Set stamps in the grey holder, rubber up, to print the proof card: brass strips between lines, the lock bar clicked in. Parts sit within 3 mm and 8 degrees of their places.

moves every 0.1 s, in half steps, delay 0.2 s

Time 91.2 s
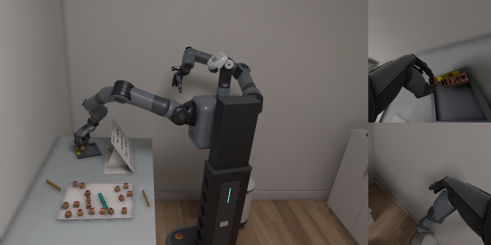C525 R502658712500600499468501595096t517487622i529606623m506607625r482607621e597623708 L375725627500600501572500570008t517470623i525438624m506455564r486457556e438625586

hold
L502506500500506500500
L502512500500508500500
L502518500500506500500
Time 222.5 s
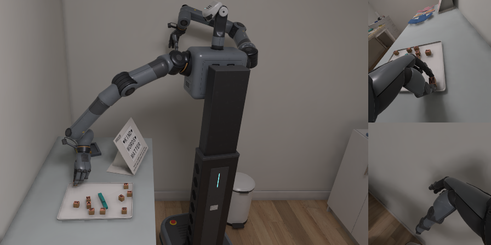C525 R491603743500600499468501595096t517487622i529606623m506607625r482607621e586568739 L388727556472596490449494586007t516470623i525437625m506456568r487460560e440612582

L497458558501524494500
L495478590499538494500m500500497r500499498e479462522
L494492614499548494500e476474531
L491498626499552494500
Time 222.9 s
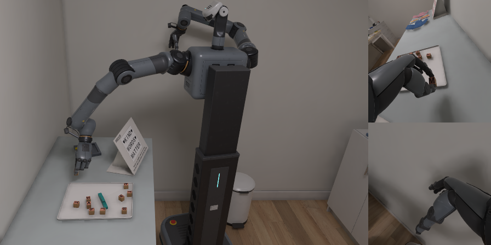C525 R492603743500600499468501595096t517487622i529606623m506607625r482607621e586568739 L388720567474596495464495593007t516470623i525437625m506456566r487459558e436599584

L490500630501554494500t503491498m500499499r500498499
L492500630502554496500
L492500628502554498500
L492500628502554498500
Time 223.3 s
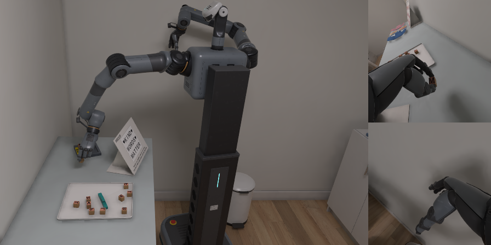C525 R491603743500600499468501595096t517487622i529606623m506607625r482607621e586568739 L386720595477597505503496600007t516470623i525437625m506455563r486457556e431596593

L492500628502552500500
L492500628504552502500
L493502626503552504500
L493512622505552505500
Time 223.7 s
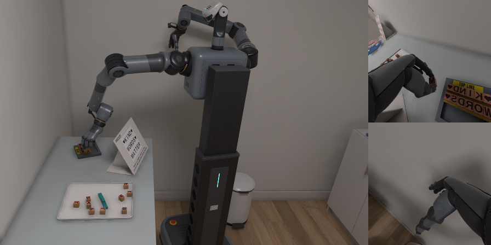C525 R491603743500600499468501595096t517487622i529606623m506607625r482607621e586568739 L384720627482597516546494589007t517470623i525438625m506455563r486457556e428599598

L494520612505548507500
L496522584503534504500
L497520554503522504500
L499514524502510502500
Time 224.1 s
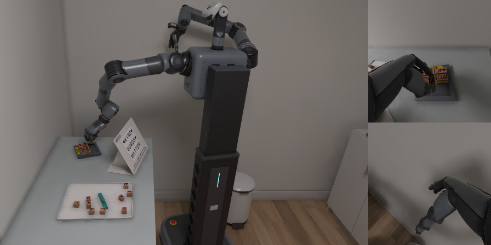C525 R492603743500600499468501595096t517487622i529606623m506607625r482607621e586568739 L383723647484596523569494572007t517470623i525438625m506455563r486457556e428609601

hold
hold
hold
L502506500502504500500
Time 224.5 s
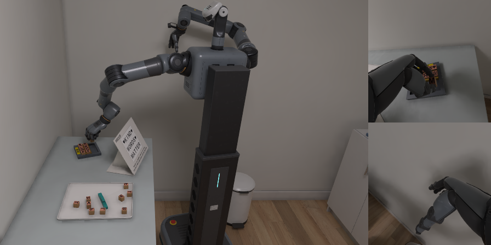C525 R491603743500600499468501595096t517487622i529606623m506607625r482607621e586568739 L383725650485596524573494568007t517470623i525438625m506455563r486457556e428611601

L502514500502506500500e507512491
L502522500
L502528500
L500528500
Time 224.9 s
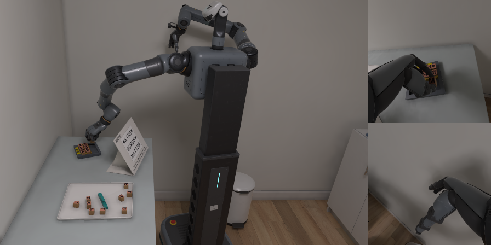C525 R491603743500600499468501595096t517487622i529606623m506607625r482607621e586568739 L383728650485596525574494567007t517470623i525438625m506455563r486457556e429614600

L500522502
L499514506
L499506508
L500502504
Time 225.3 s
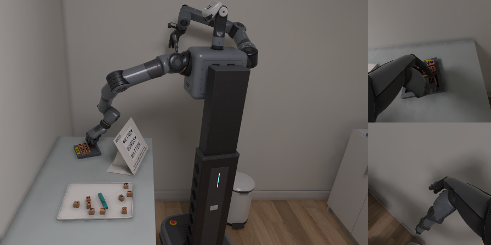C525 R491603743500600499468501595096t517487622i529606623m506607625r482607621e586568739 L383733651485596526575494566007t517470623i525438625m506455563r486457556e430619601

L500502502
L500502500
hold
hold
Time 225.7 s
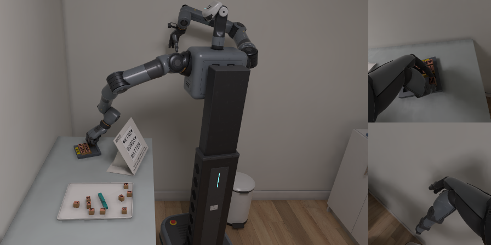C525 R492603743500600499468501595096t517487622i529606623m506607625r482607621e586568739 L383733651485596526574494566007t517470623i525438625m506455563r486457556e430620602

L500498500t501495499i500505499
Lt499500500i500501500
L500498500t500501500i500499500
Lt500502500i500499500
Lt501502500i500498500
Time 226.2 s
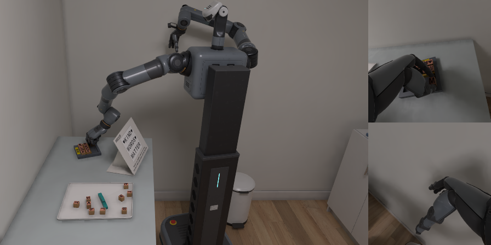C525 R491603743500600499468501595096t517487622i529606623m506607625r482607621e586568739 L383733651485596526574494566009t516471624i525436625m506455563r486457556e430620602

L502498500t500503500i500497500
L502490500t500504500i500496500
L500480500t500503500m500501505r500502504
L500460496m500502507r500501505
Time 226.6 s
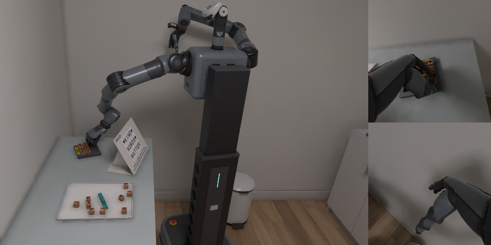C525 R491603743500600499468501595096t517487622i529606623m506607625r482607621e586568739 L383732651485596526574494567014t516474624i525433625m506455563r486457556e430619602

L504446486500498498500t501498500i500501500m500501508r500501505
L513450459501490494500t500498500m500500506r500501506
L521466428499480492500m500499505r500501505
L527482396497472490500r500501504
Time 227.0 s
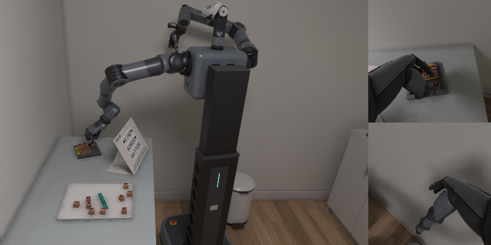C525 R491603743500600499468501595096t517487622i529606623m506607625r482607621e586568739 L384723647486596525572493569014t517475624i525433625m506457572r487459562e428607600

L531494377497466488500m500500502
L534498367498462486500r500500501
L536500367496462485500r500500501
L537500365496462487500e498456518
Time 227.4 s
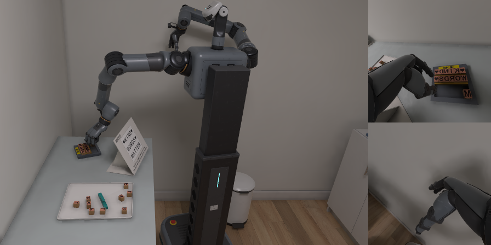C525 R491603743500600499468501595096t517487622i529606623m506607625r482607621e586568739 L391720623488597521553488584013t517474624i525433625m506456575r487460566e428593599

L537500365496462487500e492464531
L534498367495462489500e495474522
L532496369495462489500e499488508
L535498363493462489500e503496494
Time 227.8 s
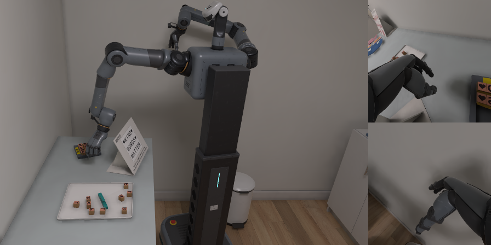C525 R492603743500600499468501595096t517487622i529606623m506607625r482607621e586568739 L398720594491598515526488596013t516474624i525433625m506456575r487459567e427585603

L534498367493464491500e504506486
L536500367495462491500e507514475
L536498367495462491500e512518465
L536498367495462491500e515522462
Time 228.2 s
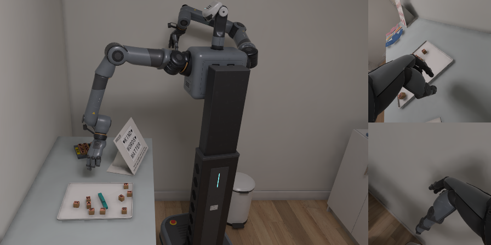C525 R491603743500600499468501595096t517487622i529606623m506607625r482607621e586568739 L406720565495599509498491600013t516474624i525433625m506456575r487459567e428587600

L536500369493462493500e519528456
L531508375493464495500e527542445
L532518383495466495500e536552440
L525522412496474498500
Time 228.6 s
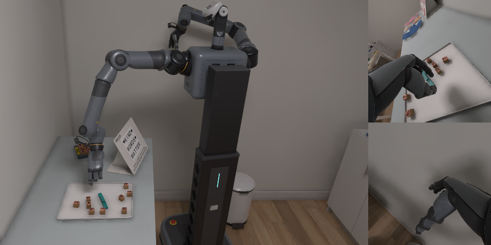C525 R492603743500600499468501595096t517487622i529606623m506607625r482607621e586568739 L413720537499600503470497595013t516474624i525433625m506456575r487459567e432593590

L515520445496484500500
L507512475496492500500
hold
hold
